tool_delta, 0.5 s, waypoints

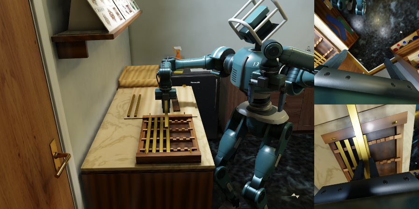R 23 589 1290, 0 100 0, 100 0 -3, 15. L 395 408 919, 1 100 0, 62 0 -79, 110. Base. Camera 708, -2 39 92, 100 4 0

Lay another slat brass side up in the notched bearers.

R396537508500500500485 L500500500500499500500 B500500500
